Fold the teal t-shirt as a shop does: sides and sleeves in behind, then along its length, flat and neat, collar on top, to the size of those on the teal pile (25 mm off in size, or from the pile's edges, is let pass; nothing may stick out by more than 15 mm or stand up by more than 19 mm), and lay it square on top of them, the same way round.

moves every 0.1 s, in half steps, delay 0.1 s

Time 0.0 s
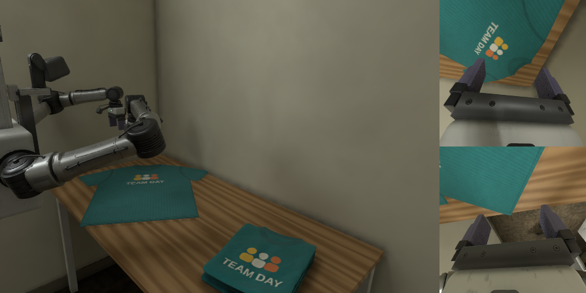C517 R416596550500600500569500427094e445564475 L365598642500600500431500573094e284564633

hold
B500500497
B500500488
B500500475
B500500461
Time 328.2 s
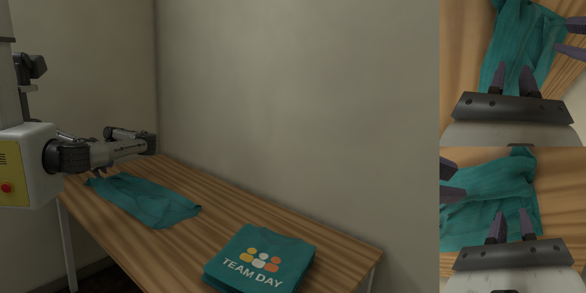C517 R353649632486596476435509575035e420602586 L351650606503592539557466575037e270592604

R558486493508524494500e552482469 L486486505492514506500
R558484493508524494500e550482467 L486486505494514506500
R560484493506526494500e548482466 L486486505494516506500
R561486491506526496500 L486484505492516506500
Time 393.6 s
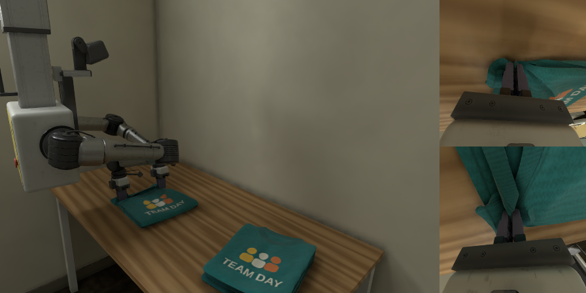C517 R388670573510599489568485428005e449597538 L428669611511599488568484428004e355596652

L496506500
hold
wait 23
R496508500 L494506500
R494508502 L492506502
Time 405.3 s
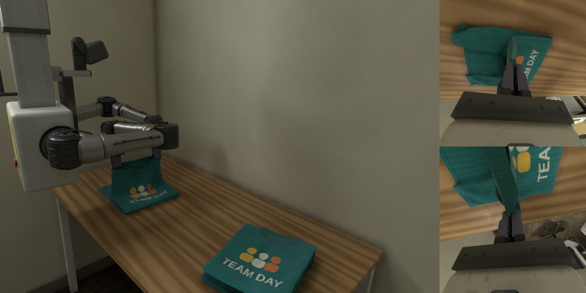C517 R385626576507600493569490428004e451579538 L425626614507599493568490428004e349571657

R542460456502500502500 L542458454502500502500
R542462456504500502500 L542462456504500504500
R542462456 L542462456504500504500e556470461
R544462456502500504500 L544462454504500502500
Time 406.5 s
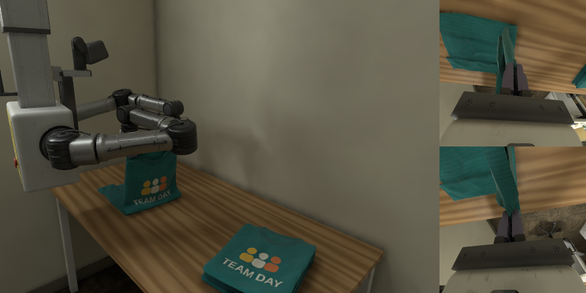C517 R411605549501600499569499427004e471568495 L451605587501600499569498427004e380558630

R521484479502500502500 L521484479
R513490487 L515488485
R508494492 L508494492
L504498496502500500500
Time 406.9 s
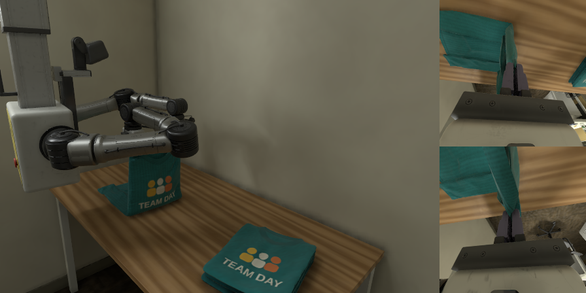C517 R414603546500600500569500427004e472568489 L454603583500600499569499427004e384557625

hold
R500500498 L500500500
hold
R500500500
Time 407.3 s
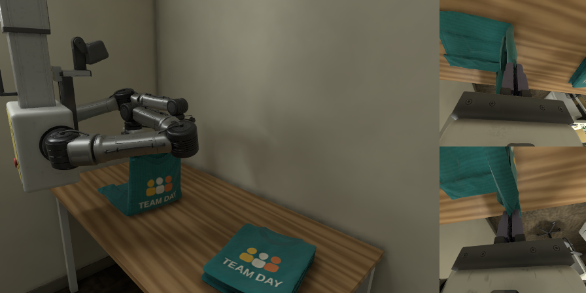C517 R414603545500600500569500427004e472568488 L454603583500600500569500427004e384557625

hold
hold
hold
hold
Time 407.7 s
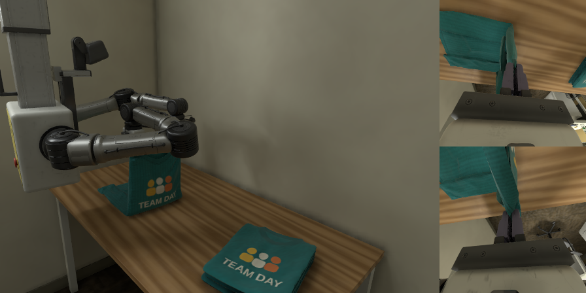C517 R414603546500600500569500427004e472568488 L454603583500600500569500427004e384557625

hold
hold
L500500502
B500500499
R500500502500498502500 L498500504 B500500498
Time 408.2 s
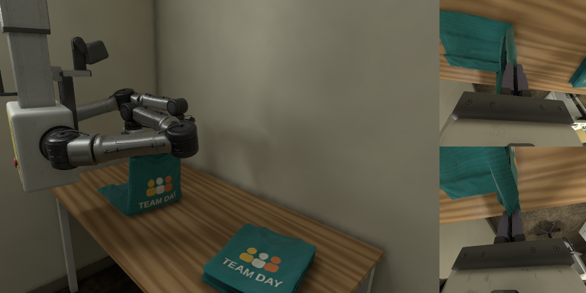C517 R414603546500600500569500427004e472568488 L454603584500600500569500427004e384557625

R498500504 L496500506500498500500 B500500496
R498500506500498500500 L496500508 B500500495
R498500508 L495500510500498500500 B500500494
R498500508500498500500 L495500512500498500500 B500500493
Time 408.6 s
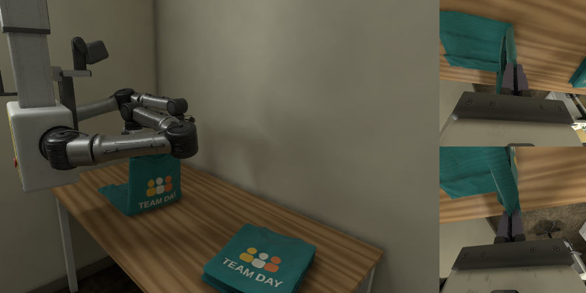C517 R414603546500600500569500427004e471568488 L454603583500600500569500427004e384557626

R498500508500496500500 L493498514500496500500 B500500492
R495500510500496500500 L491498514500496502500 B500500491
R495500512500496500500 L491500516500496502500 B500500491
R495498512500496500500 L491500518500496500500e487492513 B500500489
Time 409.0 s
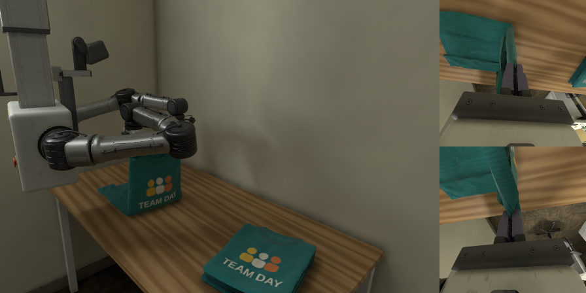C517 R414603546500600500569500427004e470568487 L454603583500600500569500427004e385557627

R495498512500496500500 L489500521500494500500 B500500488
R495500514500494500500 L487500523500494500500 B500500487
R495500516500494500500 L487500523500494500500 B500500486
R495500518502494500500 L487500523500494500500 B500500485
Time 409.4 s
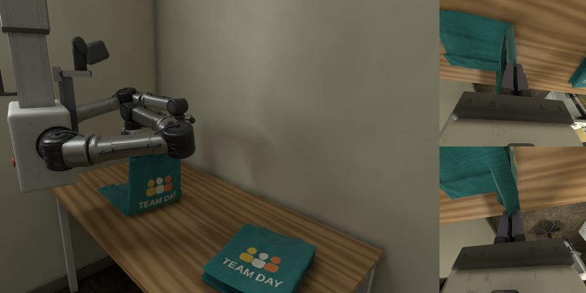C517 R414603546500600499569500428004e468568486 L454603584500600500569500428004e386556629

R495500518502494500500 L487500525500494500500 B500500484
R493500518500494502500 L485500527500494500500 B500500484
R493500518500492502500 L484500531500494500500 B500500483
R493500520500492500500 L482500531500494500500 B500500482
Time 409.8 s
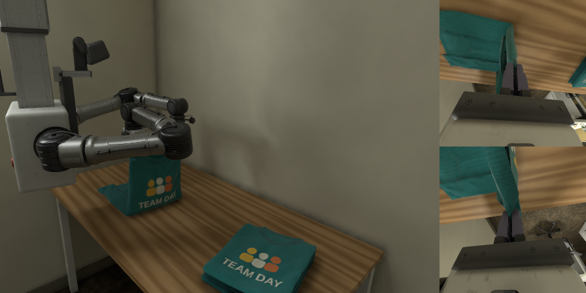C517 R414603546499600500569500428004e466568483 L454603584500600500569500427004e388556632

R493500522500492500500 L482500531500492500500 B500500481
R491500522500492500500 L482500531500492500500e479492523 B500500480
R491500522500492500500 L482500533502492502500 B500500479
R493498524500492500500 L480498535502492500500 B500500478
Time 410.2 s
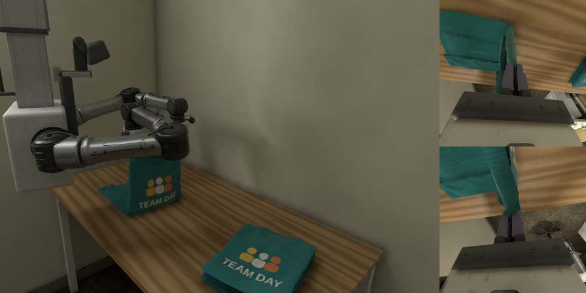C517 R414603546500600500569500428004e464568481 L454603584500600500569500427004e390556634

R493498524500492500500 L480498535500490500500 B500500478
R491500524500492500500 L480500537500490500500 B500500478
R491500526500490500500 L478500539500490500500 B500500477
R491500526502490500500 L478500539500492500500 B500500476
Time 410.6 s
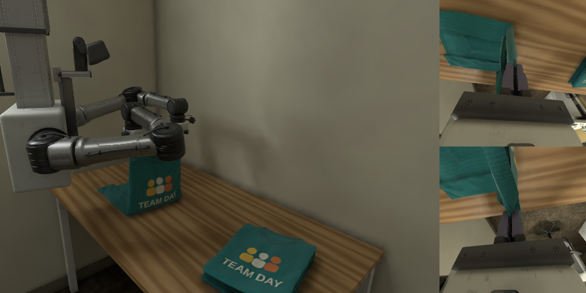C517 R414603546500600500569500427004e460568479 L454603584500600500569500428004e392556637

R491500526502490500500 L478500539500490500500 B500500476
R491500526500492500500 L478500539500490502500e470496531 B500500476
R491500528500490500500 L478500541500490502500e470494531 B500500476
R491500528500490500500 L478500541500490500500 B500500475
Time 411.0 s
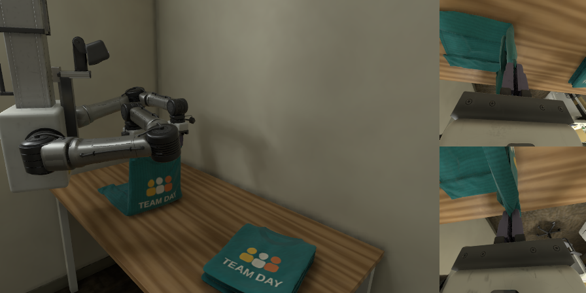C517 R414603546500600500569500427004e457568477 L454603583500600500569500427004e395556639

R489500527500490500500 L478500541500490500500 B500500475
R489500527500490500500 L476500541500490500500 B500500474
R491500528500490500500 L476498543500490500500 B500500474
R491500528500490500500 L476498543500490500500 B500500474
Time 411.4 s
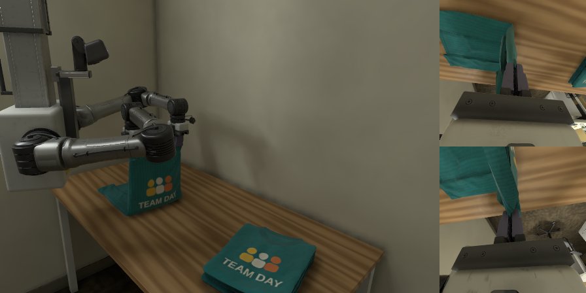C517 R414603546500600500569500427004e453567474 L454603584500600500569500427004e397556642

R491500528500490500500 L476500541500490500500 B500500474
R489500527500490500500 L476500541500490500500e466496530 B500500474
R491500528502490500500 L476500543502490500500 B500500474
R490498530502490500500 L476498543500490502500 B500500474
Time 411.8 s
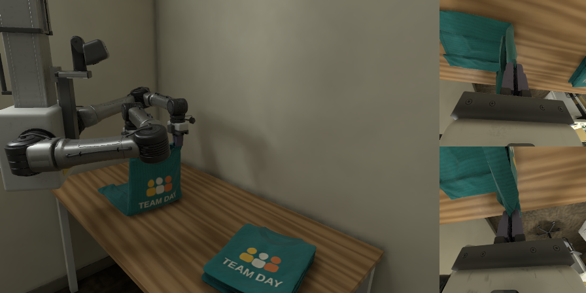C517 R414603545500600500568500427004e448567472 L454603583500600500569499427004e400556644

R491498528500490502500 L476500543500490502500 B500500474
R491500528500490502500 L476500541500490500500 B500500475
R489502527500490500500 L478500541502490500500 B500500475
R489500527500490500500 L478500541500490500500 B500500475
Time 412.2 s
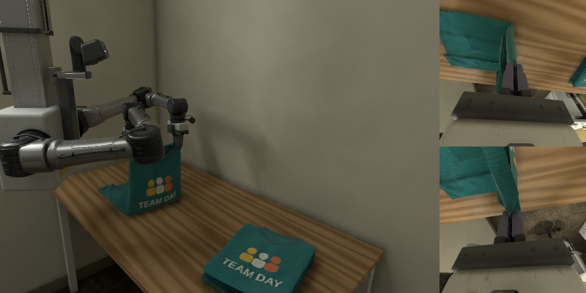C517 R414603546500600500568500427004e444568470 L454603583500600500569500427004e402557646

R491498528500490500500 L478500541500490500500 B500500475
R491500526500490500500 L478500541500490500500 B500500476
R491500526500490500500 L478500539500490500500e467496526 B500500476
R491500526500490500500 L478500539500490500500e465496528 B500500476
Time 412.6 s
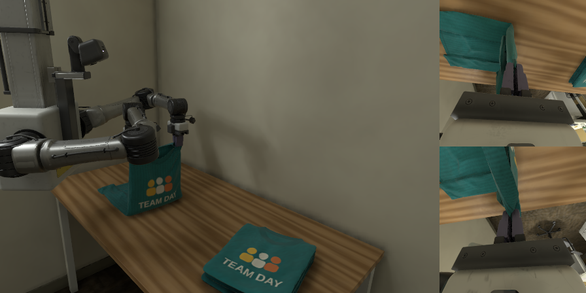C517 R414603545500600500569500427004e440567469 L454603583500600500569500427004e404558648

R491500526500490500500 L478500537500490500500e467504528 B500500476
R491500524500492500500 L480500537500492502500 B500500477
R491500524502492500500 L480500535500492500500 B500500478
R493500524502492500500 L480500535502492500500 B500500479
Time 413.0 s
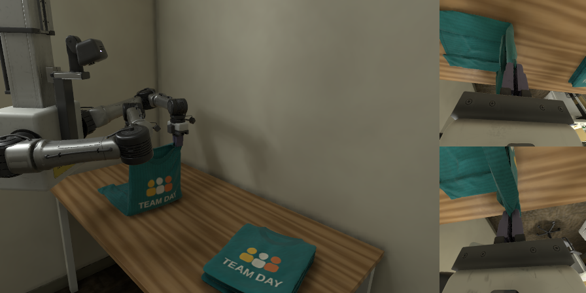C517 R414603545500600500568500427004e436567467 L455603583500600499568500427004e406559649

R493500524500492500500 L480500535502492500500 B500500479
R493500522500492500500 L482500533500492500500 B500500480
R493500520500492500500 L482500531500492500500 B500500481
R493500520500492500500 L484500531500492500500 B500500482
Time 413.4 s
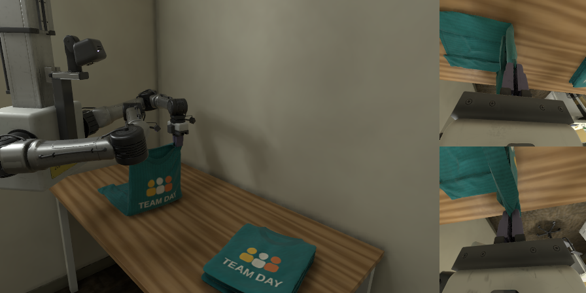C517 R415603545500600500568500427004e433567466 L454603583500600500569500427004e408561650

R493498520500492500500 L484500529500492500500 B500500482
R493498520500494500500 L485500527500494502500 B500500483
R495500518500494500500 L485498525500494502500 B500500484
R495500516500494500500 L487498523500494500500 B500500485
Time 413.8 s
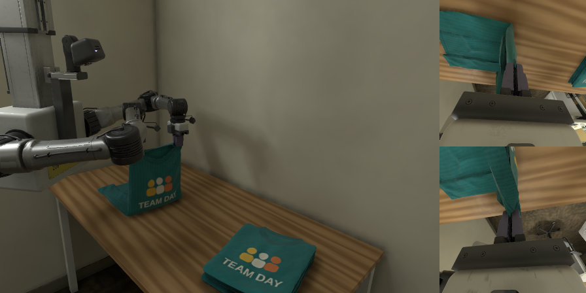C517 R415603545500600500568500427004e430567466 L454603583500600500569500427004e409563651

R493500516500494500500 L487500523500494500500 B500500485
R493500514500496500500 L489500521500496500500 B500500486
R495500512500496500500 L489500521500496500500 B500500488
R497500512500496500500 L491500520500496500500 B500500489
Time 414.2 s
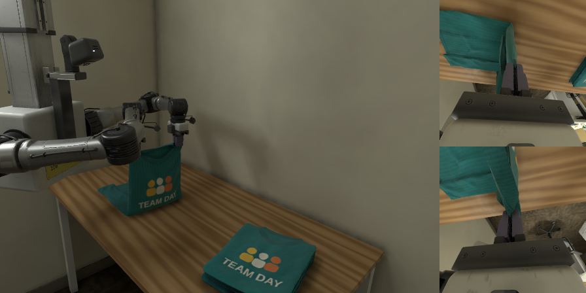C517 R414603545500600500568500427004e427567465 L455603583500600500568500427004e410564651

R497500512500496502500 L491500518500496500500 B500500490
R495500510500496502500 L491500514502496500500 B500500491
R496500508500496500500 L493500514502496500500 B500500492
R498500508 L493500512500496500500 B500500493
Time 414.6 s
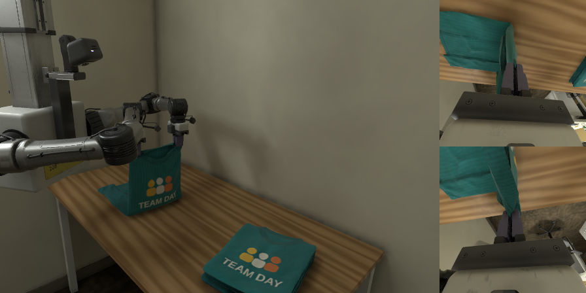C517 R414603545500600499568500427004e426567465 L455603583500600500568500427004e411565651

R498500508502498500500 L495498510 B500500494
R498500506 L496498508 B500500495
R500500504500498500500 L498500506500498500500 B500500496
R500500502 L498500504 B500500497
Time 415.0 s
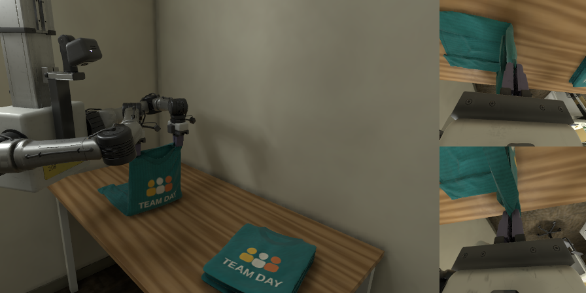C517 R415603545500600500568500427004e425567465 L455603583500600500568500427004e411566652

L498500504
hold
R500498500
hold
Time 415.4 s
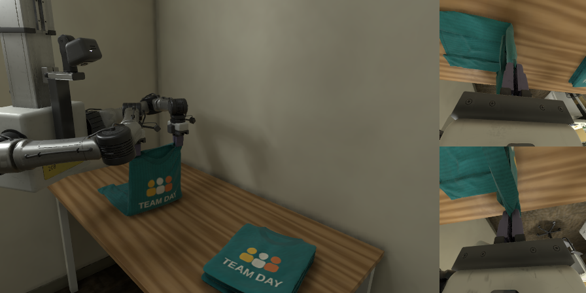C517 R415603545500600500568500427004e425567465 L455603583500600500568500427004e411566652

hold
hold
R502502498 L502502498
R504504494 L504504494
R509508488502500502500 L509508490502500502500
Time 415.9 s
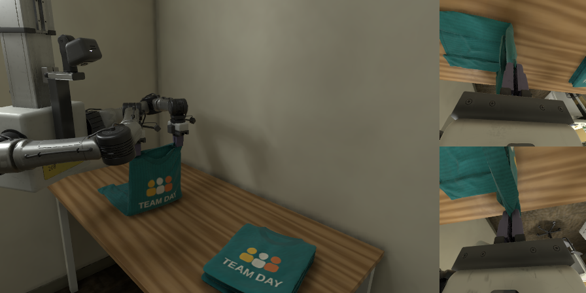C517 R415603544500600500568500427004e425567464 L455603582500600500568500427004e412566651

R513512485504500504500 L513512485504500502500
R519518479504500504500 L519518479506500502500
R523522475506500504500 L525522475506500502500
R528526469506500506500 L530526469508500504500
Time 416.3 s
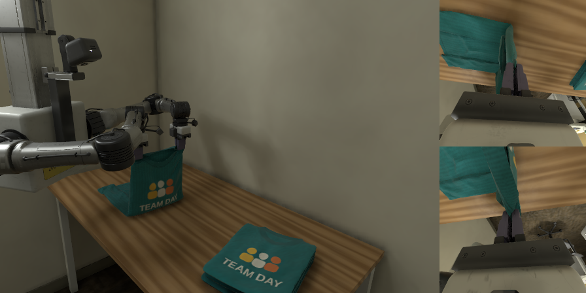C517 R419606541497600503568504427004e425571458 L459607578498600503568504427004e418565647

R532530464506500506500 L532530466508500504500
R536534462508500506500 L534534462510500505500
R536534462508500506500 L534534462510500505500
R534534464508500506500 L534534462510500505500
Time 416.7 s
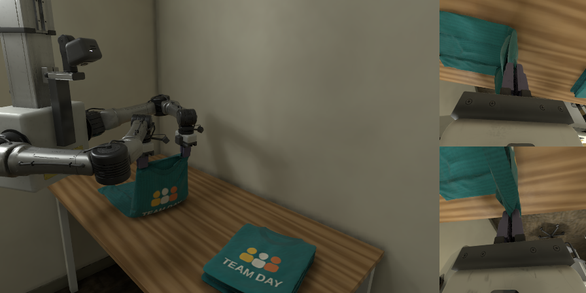C517 R426613533492599508568511427004e425578448 L466613571495599510568511428004e428565637

R534534464508500506500 L534534464508500504500
R534536464508500506500 L534534464510500505500e541498448
R534536462508500506500 L534536464510500505500
R534536462506500506500 L536536464508500504500
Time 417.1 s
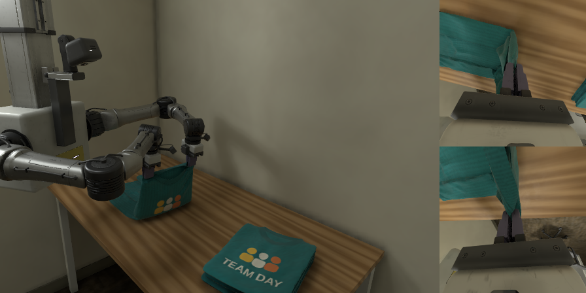C517 R433621525488598513567518428004e423585439 L473621563491598517568518429004e437566626

R534538464504500506500 L534538464506500504500
R534538466504500504500 L532538466504500502500
R532538466504500502500 L532538466504502500500
R532538466504500502500 L532538466506502500500
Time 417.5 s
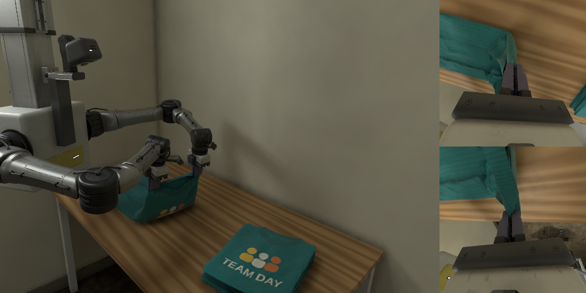C517 R441630517484597517567523429004e420591433 L481630555489597521567523429004e444569615

R532540466504500502500 L532538466506500502500
R534540466504500504500 L532542468504500502500
R532542468504500504500 L532542468504500502500
R530542469 L532542470504500500500e519518445
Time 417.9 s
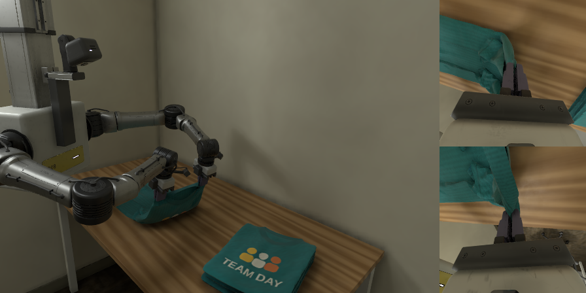C517 R447637510482596519566526430004e418596429 L487638548487596524566526430004e448574604

R530544469504500502500 L530542467504500500500
R530544469504500504500e491516488 L530542469504500502500
R530544467504500504500 L530544469506502502500
R530544467 L530546469
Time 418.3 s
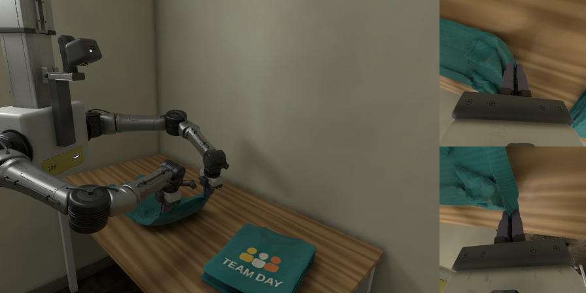C517 R453647504479595521566530431004e416600427 L493647542486595527566530431004e452579591

R528546469504500502500 L528546469504500502500
R527546473504500502500 L528546471
R525544473 L525546473504500502500
R523540475502500502500 L523540475
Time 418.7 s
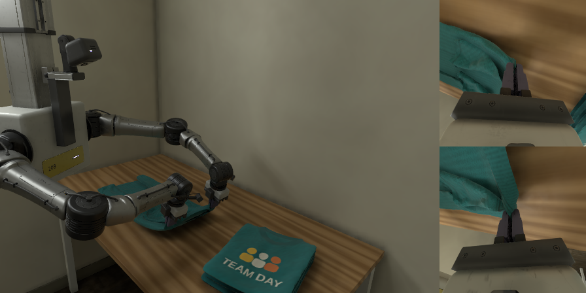C517 R459656498478595523565532431004e415605427 L499657536484594529565533431004e453587578

R519534479 L519534479502500502500
R517528485502500502500 L517528483
R513520489 L513522489502500500500
R509514490 L508514492
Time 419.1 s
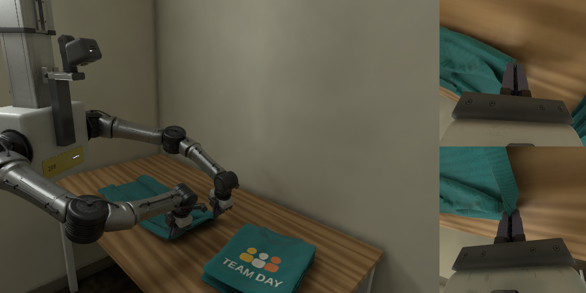C517 R462663494476594525565534432004e414608428 L502663532483594530565534432004e452593568

R504508494 L506508494
R502504498
hold
hold
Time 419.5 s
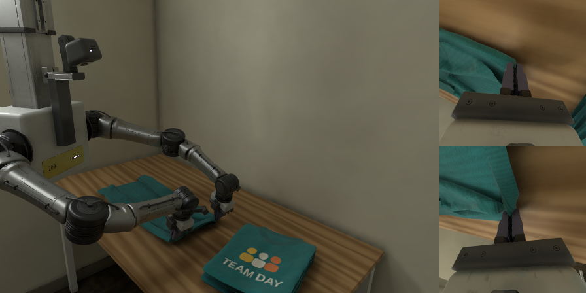C517 R463664494477594524565534432004e414609428 L503664531483594531565534432004e452594566

hold
R504506496 L502504498500500502500
R506510492 L504510494498500502500
R506512492 L506514492496500502500
R506512492 L506512492496498502500
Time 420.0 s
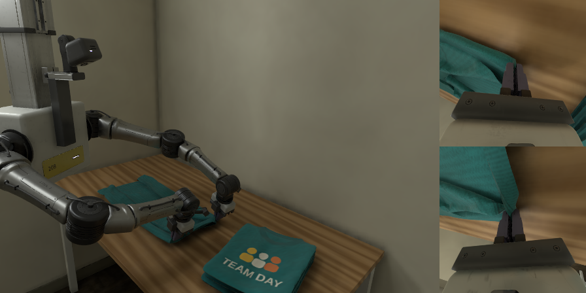C517 R464665493476594525565534432004e414609428 L504666530482594529564534431004e451595564

R506514492498500498500 L506512492
R506512492498500498514 L506514492498498502514
R506512492 L506514492496500502500
R506512492 L506512494496500500500
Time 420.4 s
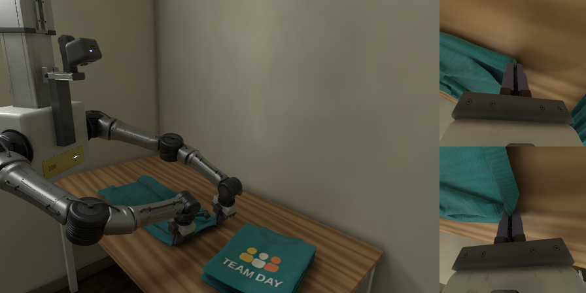C517 R465668491477594524565533431004e414610429 L505668529480594527565533431006e450598559

R506510492498500498500 L506508492496500498500
R506506494 L506506492
R506502494496500498500 L508504492498500498500
R506502494496500498500 L506502492496500498500
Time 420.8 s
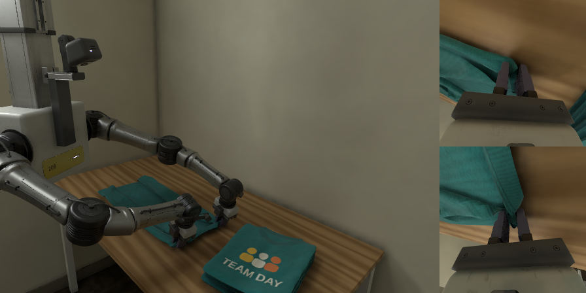C517 R467670490478595522565531431018e414611429 L507670527481595525565531431018e449600556

L504500496
hold
R500500500
R500500498
R502500496498500498500 L502500498500500498500
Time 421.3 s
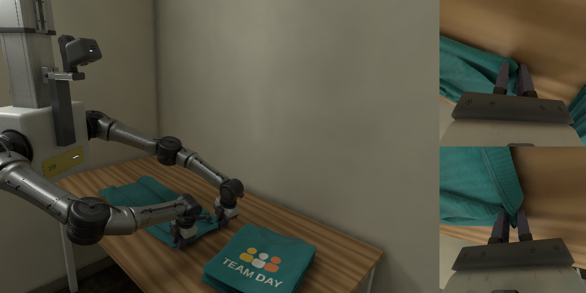C517 R467670489479595521566530431018e414610429 L507670527482595524565530430018e449600555

R504500496498500496500 L504500496498500496500
R508500492494500494500 L508500492494500496500
R513500487492500492500 L513500489490500493500
R515498485491500490500 L515500483488500491500
